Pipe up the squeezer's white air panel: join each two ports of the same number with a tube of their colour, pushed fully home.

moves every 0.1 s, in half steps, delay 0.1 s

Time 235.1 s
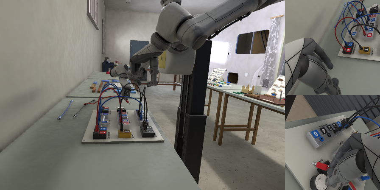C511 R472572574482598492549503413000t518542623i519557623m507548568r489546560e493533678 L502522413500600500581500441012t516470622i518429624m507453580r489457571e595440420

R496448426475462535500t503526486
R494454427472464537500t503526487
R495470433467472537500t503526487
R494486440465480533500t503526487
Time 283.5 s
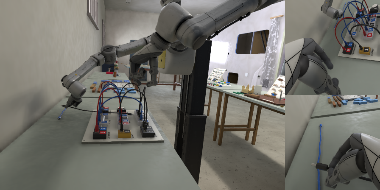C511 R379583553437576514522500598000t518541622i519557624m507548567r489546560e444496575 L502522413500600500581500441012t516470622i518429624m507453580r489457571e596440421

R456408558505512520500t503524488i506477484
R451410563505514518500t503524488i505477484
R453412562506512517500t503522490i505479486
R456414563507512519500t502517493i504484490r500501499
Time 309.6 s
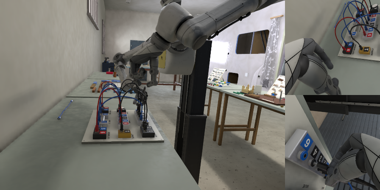C511 R497574546478558421597510480000t518543623i519557625m507549567r489547560e453507660 L502522413500600500581500441012t516470622i518429624m507453580r489457571e596440420

R503502501t504528485
R503506501t504528485
R502512504t504528485
R502514504t504528485
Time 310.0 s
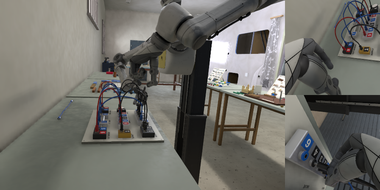C511 R497575546478558421597510480000t518543623i519557625m507549567r489547560e453507660 L502522413500600500581500441012t516470622i518429624m507453580r489457571e596440420

R501514502t504528485
R501516502t504528485
R501516502t504528485
Rt504528485
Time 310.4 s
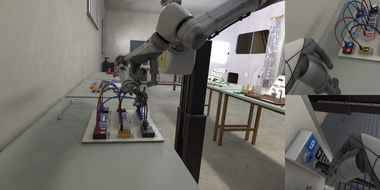C511 R497577546478557421597510480000t518543623i519557624m507549567r489547560e456511662 L502522413500600500581500441012t516470622i518429624m507453580r489457571e596440420

Rt504528485
Rt504528485
Rt504528485
R501506502t504528485
R501498502t504528485
R501494502t503525487i505478484m500499501r500499501
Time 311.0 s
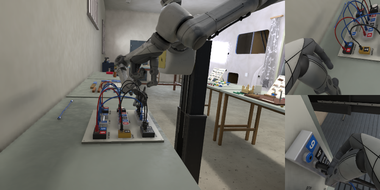C511 R497577546478558421597510480000t518543623i519557624m507549567r489547560e456511662 L502522413500600500581500441012t516470622i518429624m507453580r489457571e595440420

Rt501512493i502490492m500498505r500498504
Rt499495498i500506498m499498509r500499507
Rt498488499i498513499m499499510r500497508
R504496503t498486500i499514500r500498507
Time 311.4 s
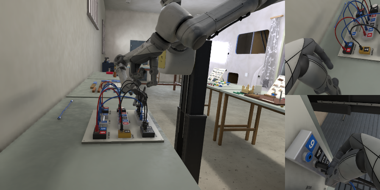C511 R497577546478558421597510480000t518543622i519559623m507547572r489545564e455510661 L502522413500600500581500441012t516470622i518429624m507453580r489457571e596440420

Ri499509501m500500503
Rt500497501i500502501m500500502
hold
R501494511500502500500i500499500
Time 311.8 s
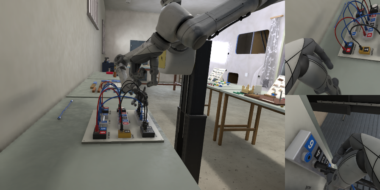C511 R497577546478558421597510480014t516530622i518572624m507547579r489543571e455509661 L502522413500600500581500441012t516470622i518429624m507453580r489457571e596440420

R504482530t500501500
R497470551496508500500
R481462568492518502500
R458462577488528504500
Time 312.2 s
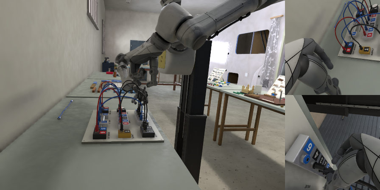C511 R496573551475557422597509477012t516530622i518571624m507547580r489543571e460507669 L502522413500600500581500441012t516470622i518429624m507453580r489457571e596440420

R438468576483538506500
R421476574481546507500
R407484569480552510500
R397488567482556513500
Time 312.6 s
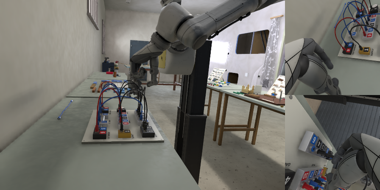C511 R483566567455549425587508452012t516531622i518571624m507547580r489543571e491508694 L503522413500600500581500441012t516470622i518429624m507453580r489457571e596440420

R397484572481562516500
R406476581481566516500
R439464600484568517500
R472452613488568515500
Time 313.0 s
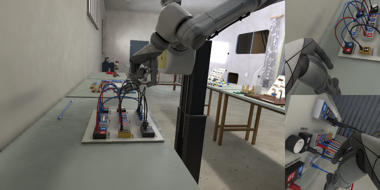C511 R460561583423535446559506420012t516531622i518571624m507547580r489543571e526517700 L502522413500600500581500441012t516470622i518429624m507453580r489457571e595440420

R508442617491562513500
R534436615493554513500
R551436611496546509500
R562436605496538506500
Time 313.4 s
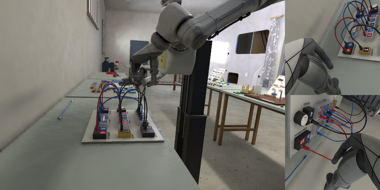C511 R459549608405525480521503402012t516531622i518571624m507547580r489543571e567518693 L503522413500600500581500441012t516470622i518429624m507453580r489457571e595440420

R571436601496534506500
R574438593498530505500e659440393
R564444578498526505500e631474373
R552456563499520503500e601530346
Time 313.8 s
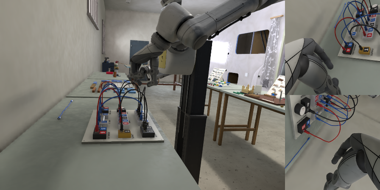C511 R474535630403522503498501400012t516531622i518571624m507547580r489543571e602504677 L503522413500600500581500441012t516470622i518429624m507453580r489457571e595440420

R547468557500516500500e572560336
R553468565500518496500e549556341
R568456582497524490500e534542350
R579452594494530483500e520526380
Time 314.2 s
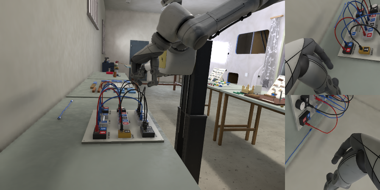C511 R485526643404522515485501401012t516531622i518571624m507547580r489543571e619511645 L503522413500600500581500441012t516470622i518429624m507453580r489457571e595440420

R581454603490532476500e514512426
R576458605486536467500e506498477
R570464608481540458500e504484521
R560474606475540450500e499474561
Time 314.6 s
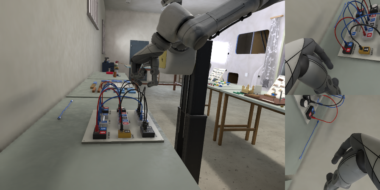C511 R503517664415541533463499407012t516531622i518571624m507547580r489543571e622513630 L503522413500600500581500441012t516470622i518429624m507453580r489457571e595440420

R549486596468540446500e491466588
R535496588462538447500e482462601
R526504579460536446500e473454610
R517510570459532449500e462468607
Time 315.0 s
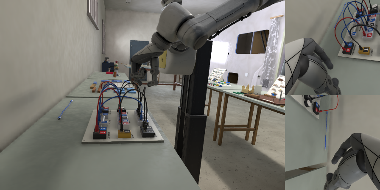C511 R516515684447576539439498421012t516531622i518571624m507547580r489543571e621506647 L503522413500600500581500441012t516470622i518429624m507453580r489457571e595440420

R510516560459530454500e448492596
R505518549460526462500e441514579
R501518542465522466500e443520565
R501516533470518472500e447522551
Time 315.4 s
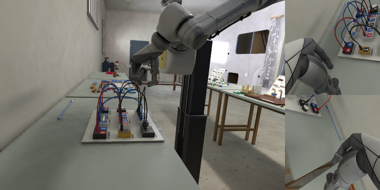C511 R520519696482597519424499435012t516531622i518571624m507547580r489543571e611504667 L503522413500600500581500441012t516470622i518429624m507453580r489457571e595440420

R500514527474514480500e461514538
R500510518484510486500e477500525
R499504507494504492500
hold
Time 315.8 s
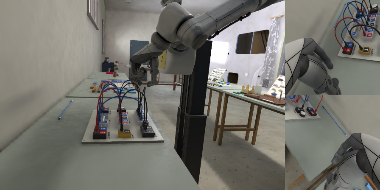C511 R521522701499600501417500444012t516531622i518571624m507547580r489543571e602507675 L503522413500600500581500441012t516470622i518429624m507453580r489457571e595440420

hold
R500500500500502500500
hold
hold
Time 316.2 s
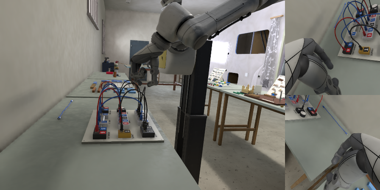C511 R521522701500600500417500444012t516531622i518571624m507547580r489543571e602506676 L503522413500600500581500441012t516470622i518429624m507453580r489457571e595440420

hold
hold
R496500500
hold
hold
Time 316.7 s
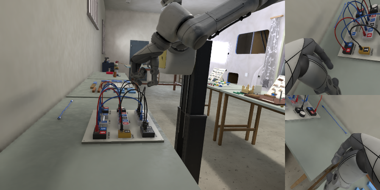C511 R521522701500600500417500444012t516531622i518571624m507547580r489543571e602507676 L503522413500600500581500441012t516470622i518429624m507453580r489457571e595440420

hold
B500497497
B502487489
R499502503 B503472478
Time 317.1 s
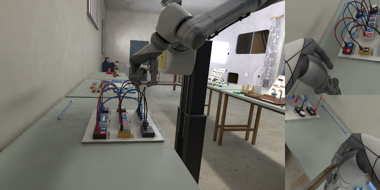C511 R522522702500600501416500445012t516531622i518571624m507547580r489543571e602507676 L502522414500600500580501441012t516470622i518429624m507453580r489457571e595440420

B504459468
B505449460
B506442454
B505439452
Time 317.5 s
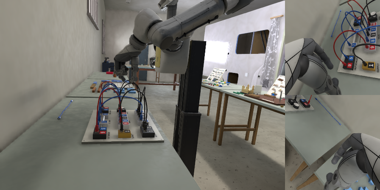C511 R532522724500600500411500454012t516531622i518571624m507547580r489543571e608507688 L483522440500600500574500433012t516470622i518429624m507453580r489457571e579440433

B505442454
B504448458
B504457465
B503469474
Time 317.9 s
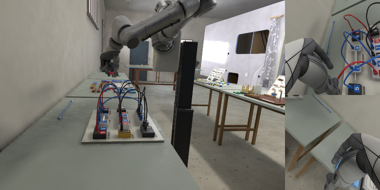C511 R549523750500600500406500466012t516531622i518571624m507547580r489543571e621507704 L462522475500600500564500423012t516470622i518429624m507453580r489457571e556440456

B502483486
hold
hold
hold
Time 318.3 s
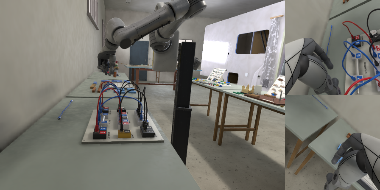C511 R555522756500600500405500470012t516531622i518571624m507547580r489543571e626507709 L458522484500600500562500421012t516470622i518429624m507453580r489457571e549440465

hold
hold
hold
hold
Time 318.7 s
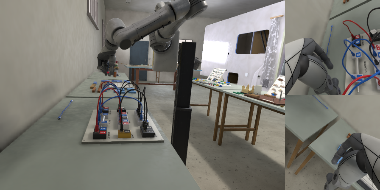C511 R555522756500600500405500469012t516531622i518571624m507547580r489543571e626507709 L458522484500600500562500421012t516470622i518429624m507453580r489457571e549440465

hold
hold
hold
L484498517500504500500
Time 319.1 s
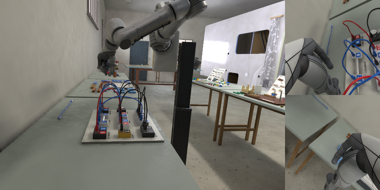C511 R555522756500600500405500469012t516531622i518571624m507547580r489543571e626507709 L458522484500600500562500421012t516470622i518429624m507453580r489457571e549440465

L465498538502506499500
L447502556503506496500
L434508569502502495500
L424518585505498493500
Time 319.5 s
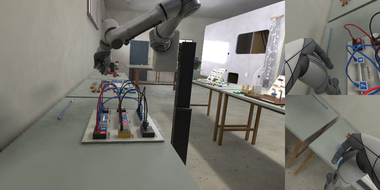C511 R555522756500600500405500469012t516531622i518571624m507547580r489543571e626507709 L450522492502600501559500419012t516470622i518429624m507453580r489457571e541440463

L419526597509494491500
L419534601510488488500
L422538602510482488500
L424544603512476489500
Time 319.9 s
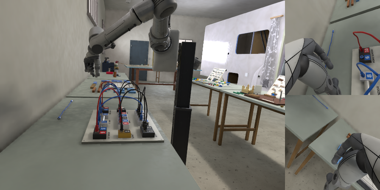C511 R554522756500600500405500469012t516531622i518571624m507547580r489543571e626507709 L433529513510599508564500423012t516470622i518429624m507453580r489457571e517442460

L427548604514474488500
L431552602516472487500e381530526
L432554601516470487500
L433556599517466489500
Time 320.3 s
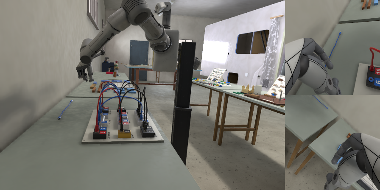C511 R554522756500600500405500469012t516531622i518571624m507547580r489543571e626507709 L418539536518596521577499436012t516470622i518429624m507453580r489457571e491448464

L436558600520464490500
L437562597522462491500
L439562596521462492500
L441562597521462494500
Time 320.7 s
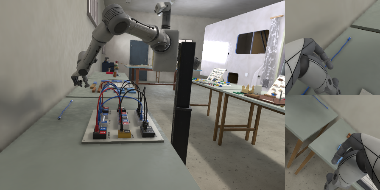C511 R554522756500600500405500469012t516531622i518571624m507547580r489543571e626507709 L404552559519590539591499458012t516470622i518429624m507453580r489457571e469459473

L440560598521464496500
L441562597521464498500e453610548
L440560598520464499500e461620556
L440558598518464500500e468626565
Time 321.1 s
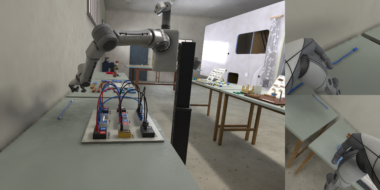C511 R554522756500600500405500469012t516531622i518571624m507547580r489543571e626507709 L390565581511582557598499482012t516470622i518429624m507453580r489457571e454478485

L438556599517464503500e472622577
L436554600515466504500e478622590
L434548600511470504500e480610602
L432540597504474503500
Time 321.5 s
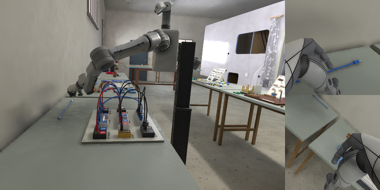C511 R554522756500600500405500469012t516531622i518571624m507547580r489543571e626507709 L376577604497574567600499506012t516470622i518429624m507453580r489457571e448503501

L431530591496480502500
L436522582491486500500
L445522568488490499500
L456526551491494500500
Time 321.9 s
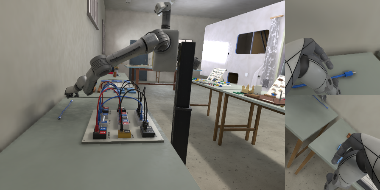C511 R554522756500600500405500469012t516531622i518571624m507547580r489543571e626507709 L362584623489576564598499518012t516470622i518429624m507453580r489457571e441514525

L470532533492496502500e491514576
L482532518e500516554
L491526505
L497516499498498501500
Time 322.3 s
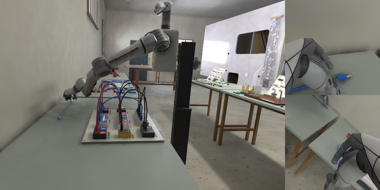C511 R554522756500600500405500469012t516531622i518571624m507547580r489543571e626507709 L356591630488578561598500520012t516470622i518429624m507453580r489457571e439516542

hold
hold
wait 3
L500498496
hold
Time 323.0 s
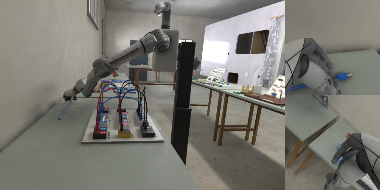C511 R554522756500600500405500469012t516531622i518571624m507547580r489543571e626507709 L355592630487579560598500520012t516470622i518429624m507453580r489457571e439518544

L502498495
hold
hold
hold
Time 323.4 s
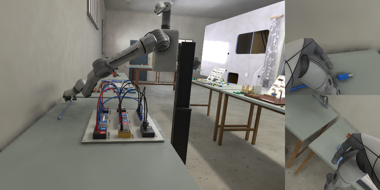C511 R554522756500600500405500469012t516531622i518571624m507547580r489543571e626507709 L355592630487579560598500520012t516470622i518429624m507453580r489457571e439518543

L502508499
L502518499
L503520501
L501516502t500498500i500502500
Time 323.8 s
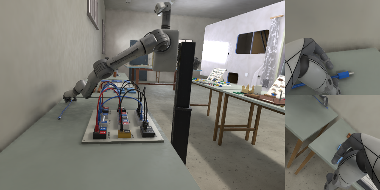C511 R554522756500600500405500469012t516531622i518571624m507547580r489543571e626507709 L355595630487579560598500520012t516470622i518429624m507453580r489457571e440519544

L501514502i500502499
L503510501t501490497i502510496m500500498r500499498
L504506498t500498500i500502500m500500501r500499500
Lt500494499i501506499m500500499r500500499
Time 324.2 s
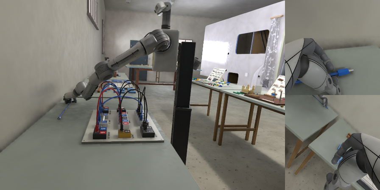C511 R554522756500600500405500469012t516531622i518571624m507547580r489543571e626507709 L355597631488579560598500520004t517464621i519435621m507453579r489456570e442522547

Lt501488497i502511496m500500497r500500497
Lt501485495i503515493
Lt502480492i504518490m500500497r500500497
L501500497t501481493i503517491m500500497r500500497
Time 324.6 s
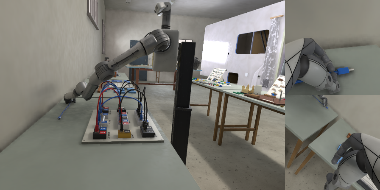C511 R554522756500600500405500469012t516531622i518571624m507547580r489543571e626507709 L355598631488579560598500520000t519458619i520440620m507453576r489456567e442523547

Lt501481493m500500497
Lt502481492i504518490m500500497r500499497
Lt502480492i504519489m500500497r500499497
Lt502480492m500500497r500499497
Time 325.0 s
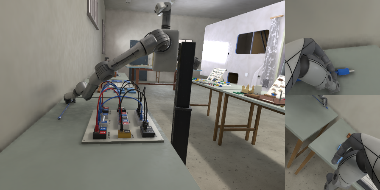C511 R554522756500600500405500469012t516531622i518571624m507547580r489543571e626507709 L355598631487579560598500520000t519458620i520441621m507453573r489455564e442523547

Lt502480491m500500497r500499497
Lt502479491i504519488m500499497
L504490498497500499500t502479491r500499499
L507468496495502498500t502479491m500499499
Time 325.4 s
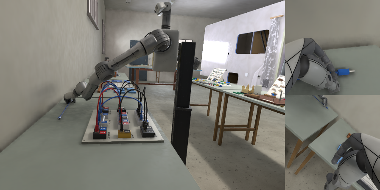C511 R554522756500600500405500469012t516531622i518571624m507547580r489543571e626507709 L355598630488579560598500520000t519457621i520441622m507452569r489454561e442522547

L518444495486506498500t502479490i504520488e461426472
L538428496473510496500t502481491i504519489m500499499e449388474
L559422497461514493500t502479490i504521487e445360489
L575420498449518492500t502478490e449348515
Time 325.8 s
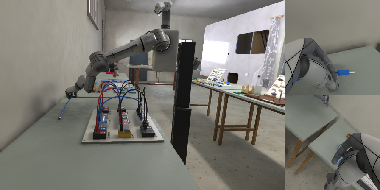C511 R554522756500600500405500469012t516531622i518571624m507547580r489543571e626507709 L361586630492587549599501516000t518457621i519441622m507451568r489454561e435508542

L583424496440520492500t502478490e460348540
L586430497436520494500t502478489e473358563
L589434498438524498500t502478489i504522486e484378571
L591438499439530499500t502478489e495392570
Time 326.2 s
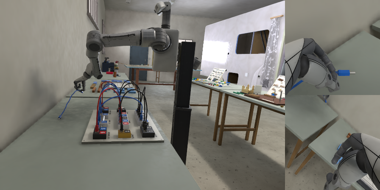C511 R554522756500600500405500469012t516531622i518571624m507547580r489543571e626506709 L378571628498599510600502501000t519456621i520441623m507451567r489454561e427478548

L593444498445536501500t502478489e502410562
L590450497454544506500t502478489e507420555
L589460495463552507500t502478489e509432536
L583464496472556507500t502478488i504523485e508444516
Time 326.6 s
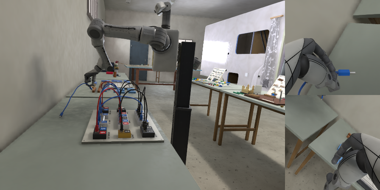C511 R554522756500600500405500469012t516531622i518571624m507547580r489543571e626507709 L397560627491597476596502472000t519456622i520441623m507451567r489454561e427459559

L577470497480558505500t502478488e506458499
L571478498487562505500t502478488e504468487
L566482498493564504500t502478488e503476471
L563486495498564501500t502478488e503482456
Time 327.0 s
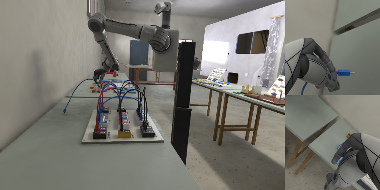C511 R554522756500600500405500469012t516531622i518571624m507547580r489543571e626507709 L412554626473592471574500433000t519456622i520441623m507451567r489454561e428449559

L556488496501564497500t502478488e502488447
L552490496502564495500t502478488e503492445
L549492495501564493500t502478488
L545494495503564492500t502478488
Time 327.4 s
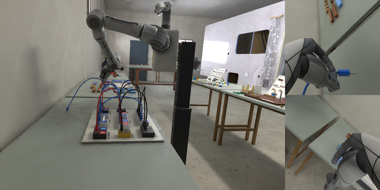C511 R554522756500600500405500469012t516531622i518571624m507547580r489543571e626507709 L424552627464592486536500407000t519456622i520441623m507451567r489454561e428446549

L542494494503562492500t502478488
L538494490502562490500t502478488
L536492486500564491500t502478488
L530488480500564496500t502478488
